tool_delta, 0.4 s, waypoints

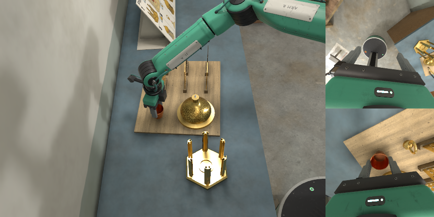R -121 973 722, 0 100 0, 33 0 95, 51. L 302 625 89, 0 100 0, -65 0 76, 110. Base. Camera 1026, -8 80 59, 99 10 0

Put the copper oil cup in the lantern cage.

R453466428500501519490 L500500500500500500500 B500500500
